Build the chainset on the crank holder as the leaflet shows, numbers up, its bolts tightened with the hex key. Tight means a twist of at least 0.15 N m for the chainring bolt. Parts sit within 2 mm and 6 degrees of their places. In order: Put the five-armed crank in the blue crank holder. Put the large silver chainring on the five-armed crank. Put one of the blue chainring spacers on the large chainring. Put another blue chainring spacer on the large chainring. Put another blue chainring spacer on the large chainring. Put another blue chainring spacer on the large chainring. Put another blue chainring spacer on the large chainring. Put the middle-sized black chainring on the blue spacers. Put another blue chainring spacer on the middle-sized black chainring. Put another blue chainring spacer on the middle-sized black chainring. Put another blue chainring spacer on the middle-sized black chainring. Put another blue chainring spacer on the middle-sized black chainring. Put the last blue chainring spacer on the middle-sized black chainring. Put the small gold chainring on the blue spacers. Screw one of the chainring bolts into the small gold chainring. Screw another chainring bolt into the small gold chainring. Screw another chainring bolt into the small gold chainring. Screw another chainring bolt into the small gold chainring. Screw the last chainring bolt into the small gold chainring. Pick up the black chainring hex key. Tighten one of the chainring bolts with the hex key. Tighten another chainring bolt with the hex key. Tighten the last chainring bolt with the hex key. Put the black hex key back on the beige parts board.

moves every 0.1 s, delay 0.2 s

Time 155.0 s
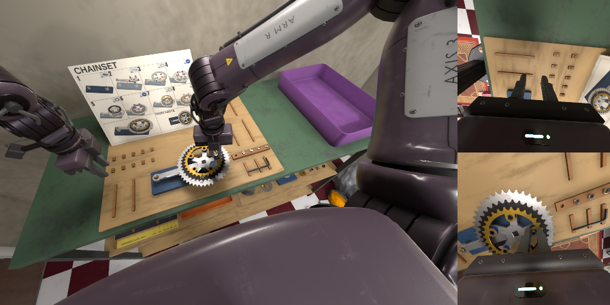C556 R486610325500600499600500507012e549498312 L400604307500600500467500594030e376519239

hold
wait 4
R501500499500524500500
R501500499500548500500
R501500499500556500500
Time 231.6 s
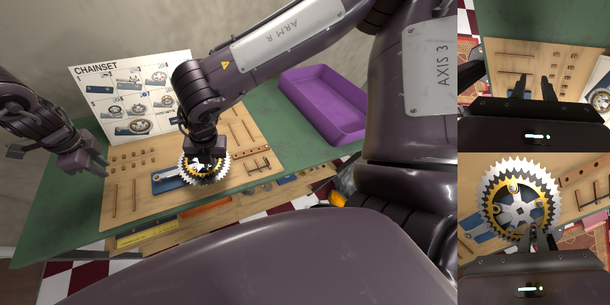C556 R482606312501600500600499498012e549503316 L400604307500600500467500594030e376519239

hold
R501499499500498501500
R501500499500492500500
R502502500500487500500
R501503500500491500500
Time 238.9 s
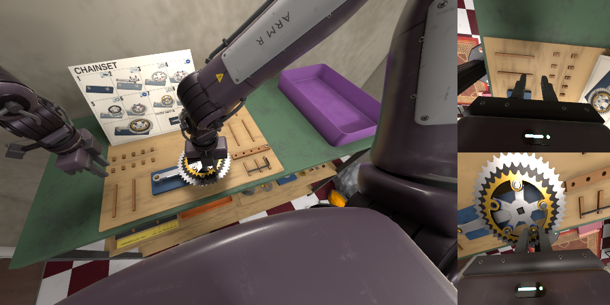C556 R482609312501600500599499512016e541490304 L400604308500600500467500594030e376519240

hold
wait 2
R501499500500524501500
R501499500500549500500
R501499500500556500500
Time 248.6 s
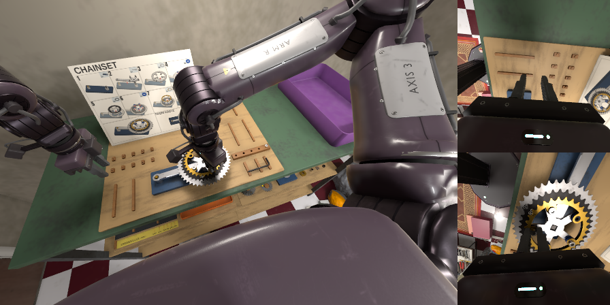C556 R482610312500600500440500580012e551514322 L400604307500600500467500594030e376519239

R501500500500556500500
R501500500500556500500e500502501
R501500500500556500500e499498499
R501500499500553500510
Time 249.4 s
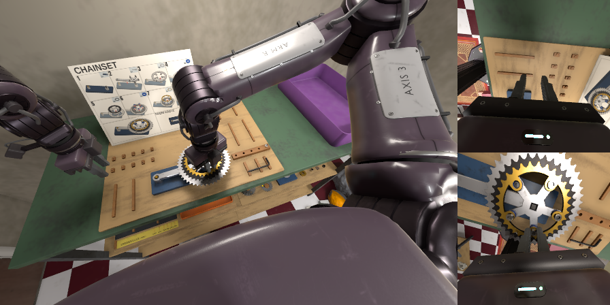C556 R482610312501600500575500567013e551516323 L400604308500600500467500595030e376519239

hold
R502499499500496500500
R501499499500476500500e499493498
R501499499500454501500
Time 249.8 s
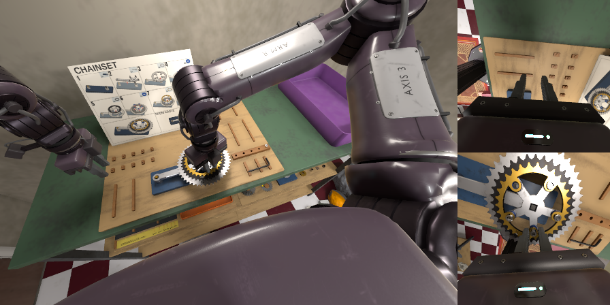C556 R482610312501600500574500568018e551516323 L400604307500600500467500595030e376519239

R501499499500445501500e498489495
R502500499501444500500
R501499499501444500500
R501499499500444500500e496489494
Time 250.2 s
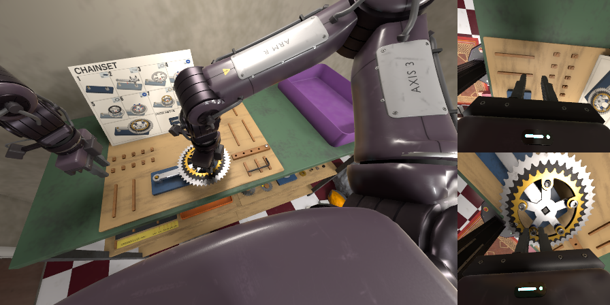C556 R482610312500600500514500599018e551513322 L400604307500600500467500594030e376519239

R501500499500444500500
R501499499500444500500e497489493
R501499500500443500500
R501499500500443500500e496489493
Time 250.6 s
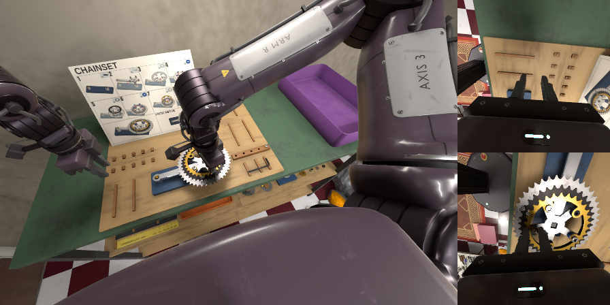C556 R482610312500600500434500575018e549508319 L400604307500600500467500594030e376519239

R501500499500444500500
R501500499500444501500e496489492
R502500499500444501500
R502499499500444500500
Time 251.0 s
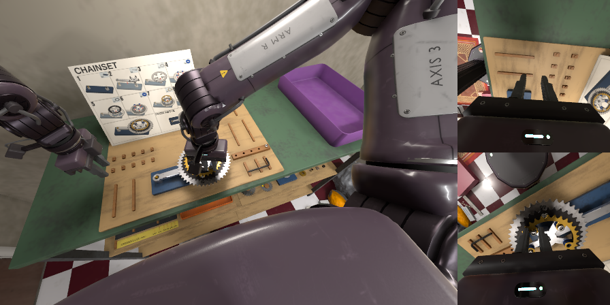C556 R482610312500600500400500497018e548503316 L400604307500600500467500595030e376519239

R501499499500443500500e493489491
R501499500500443500500
R501499500500444500500
R501500499500444501500e493489489
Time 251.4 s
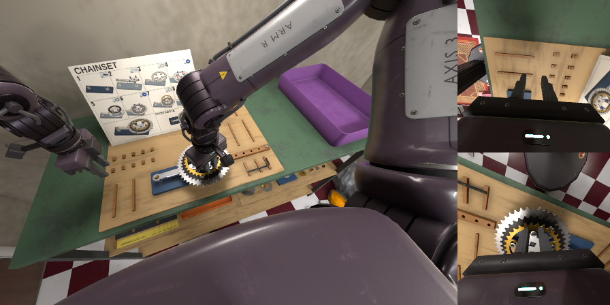C556 R482610312500600500438500421018e546498312 L400604307500600500467500595030e376519239

R501500499500444501500
R501499499500444500500e496497496
R501499499500444500500
R502500500500444500500e499501501
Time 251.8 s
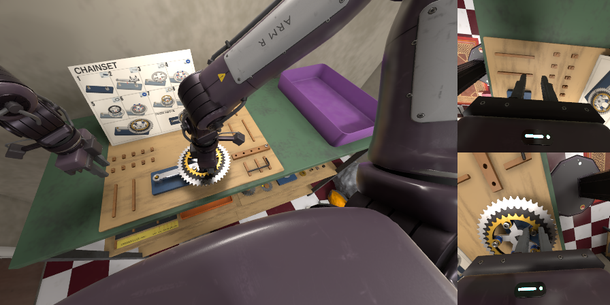C556 R482610312500600500520500402018e543493307 L400604307500600500467500594030e376519240

R502499500500444500500
R501499499500443500500e499501502
R501500499500443500500
R501500499500448500491
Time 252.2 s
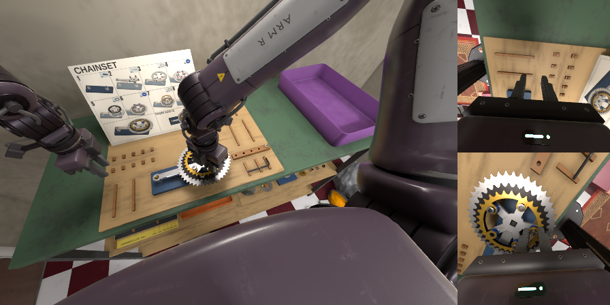C556 R482610312500600500588500452018e542492306 L400604308500600500467500595030e376519239

R501499500500468500500
hold
hold
hold
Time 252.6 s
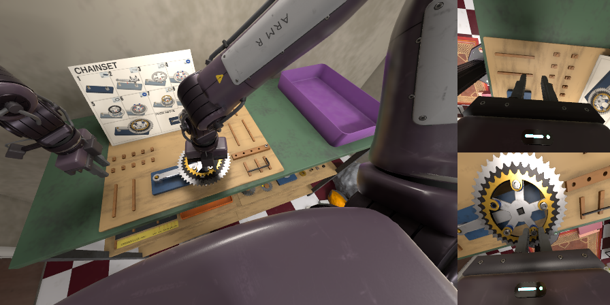C556 R482610312501600500599499512013e541490304 L400604308500600500467500595030e376519240

hold
R501500499500524500497
R501500499500548500497
R501500499500556500497
R501500499500556500497
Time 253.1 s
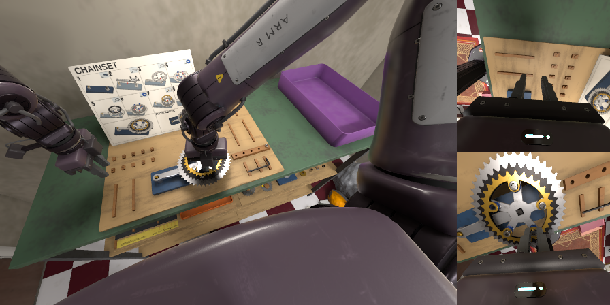C556 R482610312501600500600499497012e541491305 L400604308500600500467500594030e376519240

R501500499500556501505e506512511
R501500499500557501500
R501500499500557500500
R501500499500556500500
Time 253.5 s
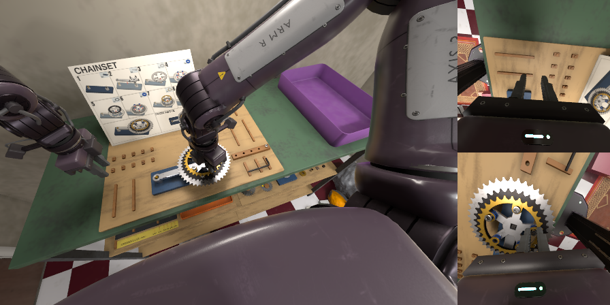C556 R482610312500600499553500415012e546498312 L400604307500600500467500594030e376519239

R501500499500556500500e504511509
R501500499500556500500
R501500499500556500500
R501500499500557500500e503512508
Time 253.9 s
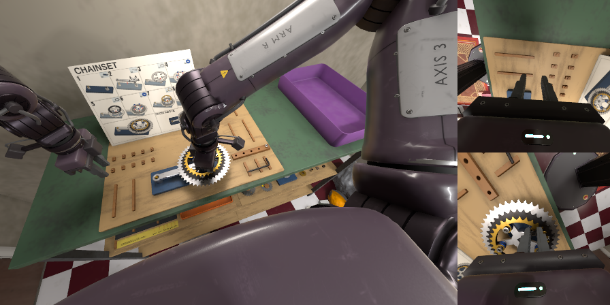C556 R482610312500600500480500402012e547502315 L400604307500600500467500595030e376519239

R501500500500557500500
R501500500500556500500
R502500500500556500500e502510506
R502500500500556500500
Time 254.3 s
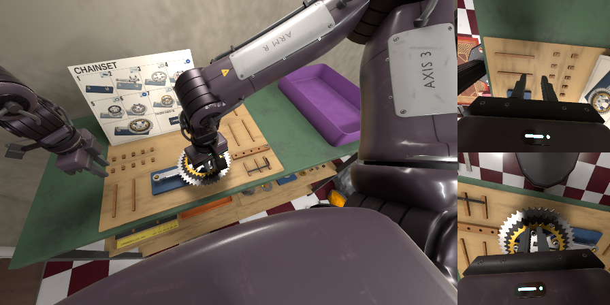C556 R482610312500600500412500453012e549507319 L400604307500600500467500594030e376519239

R501500499500556500500
R501500499500557500500e500510505
R501500499500557500500
R501500499500556500500
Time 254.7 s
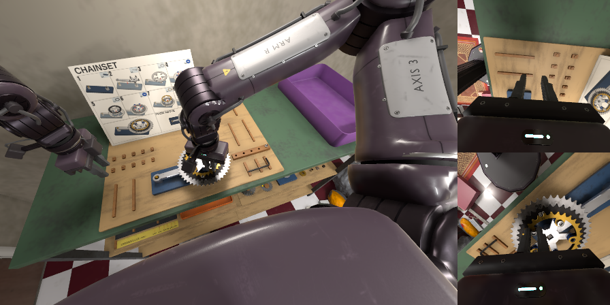C556 R482610312500600500407500536012e551512322 L400604308500600500467500594030e376519239

R501500499500556500500e499502501
R501500499500556500500e498497499
R501500499500556500500
R501500499500557500500e499502501
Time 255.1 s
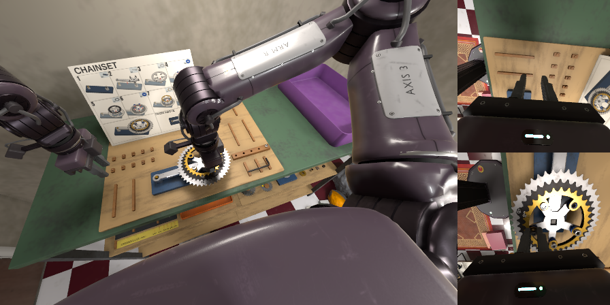C556 R482610312500600500468500595012e551515323 L400604307500600500467500595030e376519239

R501500500500557500500e498497499
R502500500500552500500
R502500500500532500500
R502500500500511500500
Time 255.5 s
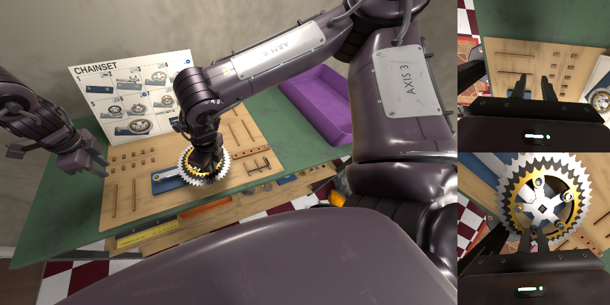C556 R482610312500600500552500585012e551515323 L400604307500600500467500595030e376519239

hold
hold
R501500499500500500510
R501500499500500500509
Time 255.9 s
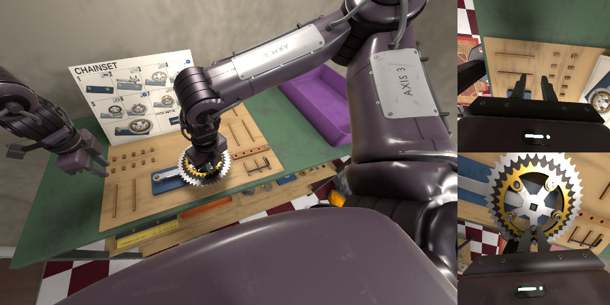C556 R482610312500600500574500567012e551517324 L400604308500600500467500594030e376519240

hold
hold
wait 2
R502499500
R502493500
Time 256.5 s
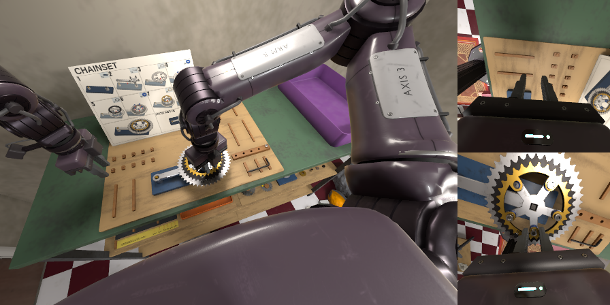C556 R482610312500600500574500567021e551517324 L400604307500600500467500595030e376519239

R502487499500499500500e500491495
R504485500500496500500
R508488503500490500503
R517493510500476500500
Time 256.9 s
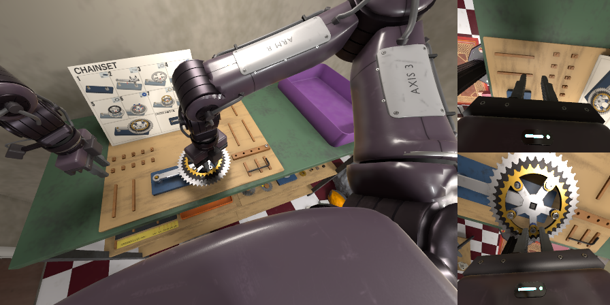C556 R482607312500600500573500568021e552515322 L400604307500600500467500594030e376519239

R527498517500462500500
R534500520500454500500e531496492
R536500521500451500503e532495490
R536499521500449500500e531497490
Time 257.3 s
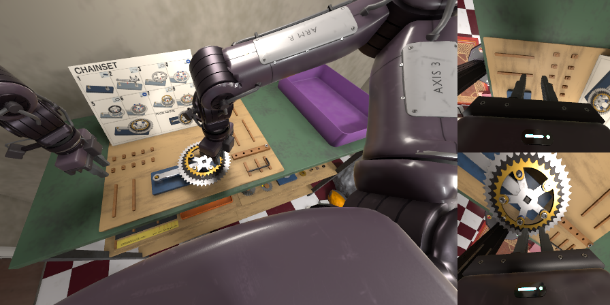C556 R491604318500600500537500593022e560512321 L400604307500600500467500595030e376519239

R536499521500448500500e530499489
R536500521500449500500e527500488
R536499521500449500500e525500488
R536499521501448500500e523501488
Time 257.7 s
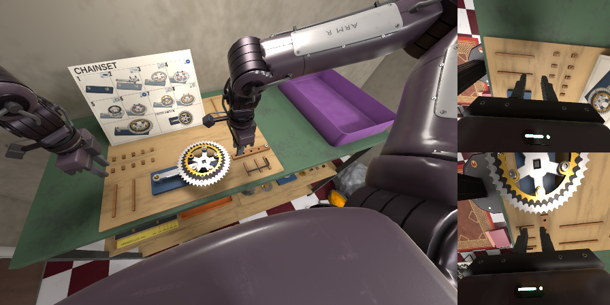C556 R507604328500600500461500592024e575511315 L400604307500600500467500595030e376519239

R536500521501448500500e520502488
R536504521501449500500e517503489
R534510521501450500500e515507493
R531523519501453500500e515522501
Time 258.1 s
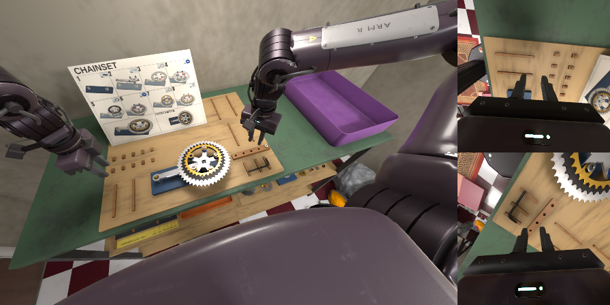C556 R525605339500600500404500528024e589512308 L400604307500600500467500594030e376519239

R527534516500461499500e513531507
R518530510500475499500e507526507
R508518504501488500500e502517505
R502507500501496500500e501508503
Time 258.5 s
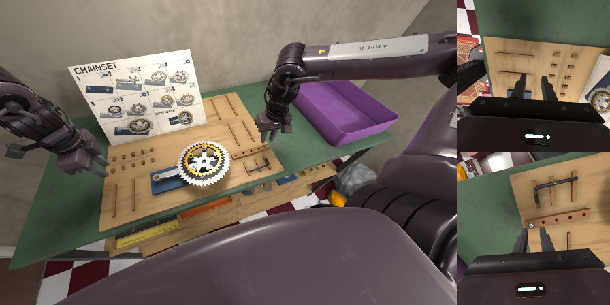C556 R536617346500600499404500471024e595522308 L400604307500600500467500594030e375519239

R500501498
hold
hold
hold
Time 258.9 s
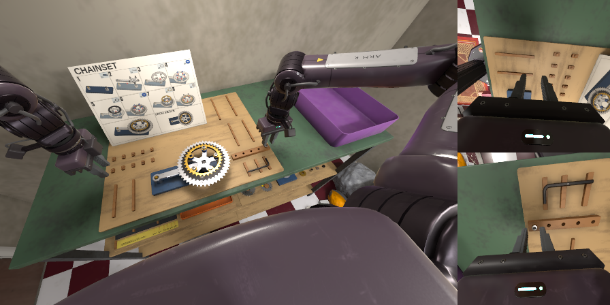C556 R537620346500600500405500468024e596525309 L400604307500600500467500594030e375519239

hold
hold
R499499498
hold
hold
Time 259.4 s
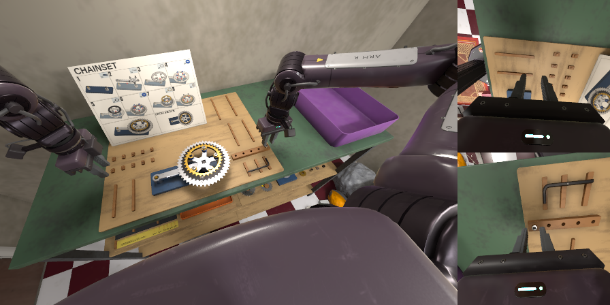C556 R537620346500600500405500468024e595525309 L400604307500600500467500594030e375519239

hold
R500506499
R500512499
R500513499
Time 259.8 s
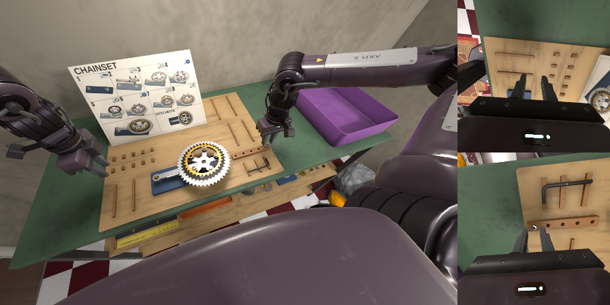C556 R536620346500600500405500468024e595525309 L400604307500600500467500595030e375519239

R500510499
R501506499
hold
R500499499
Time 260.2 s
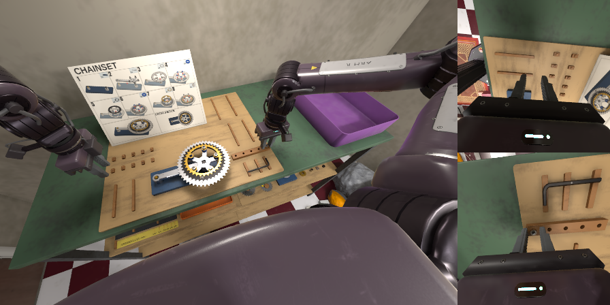C556 R536625346500600500405500468024e595527310 L400604307500600500467500595030e375519239

R500499499500500500484
hold
hold
hold
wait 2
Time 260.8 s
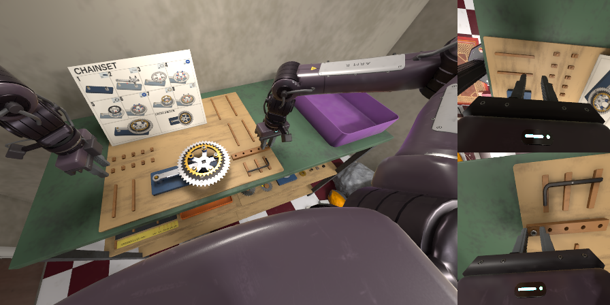C556 R536625346500600500405500468024e594527310 L400604307500600500467500594030e375519239

hold
hold
R500499499500500500490
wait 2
R500494499
R500486499500499500500
R497469498500496500500
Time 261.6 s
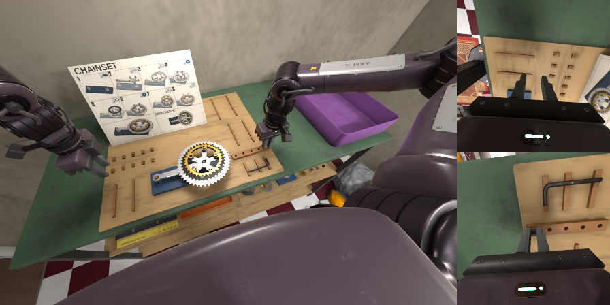C556 R536625346500600500405500468012e595527310 L400604307500600500467500594030e375519239

R492454496500491500500
R479451492500477500500
R466457489500463500500
R458472487500455499500
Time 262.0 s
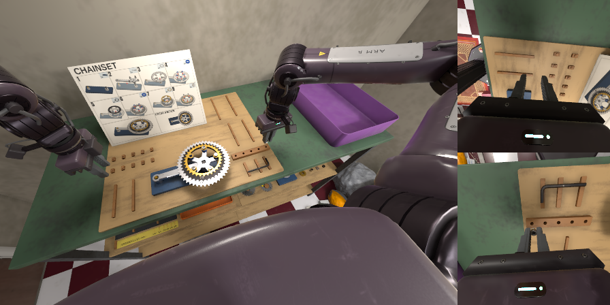C556 R534613345500600500408500461012e595523308 L400604307500600500467500595030e375519239

R454488486500451500500
R454496485500449500500e462483512
R454499485500449501500e459483510
R454499485500449501500
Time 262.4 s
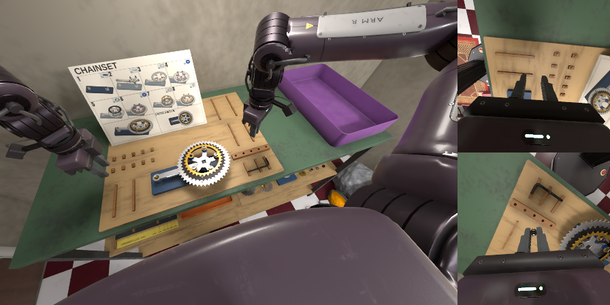C556 R514600340500600500460500408012e579511313 L400604307500600500467500594030e376519239

R455499485500449501500
R455500485500450500500
R455500486500449500500
R454499486499449501500e454489497
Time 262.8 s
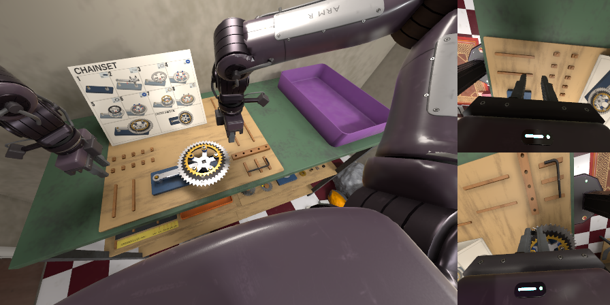C556 R494600333500600500538500407012e560506317 L400604307500600500467500594030e376519239

R455500485500450501500
R458504486500452501500
R463509488500457500500
R476513492500471500500
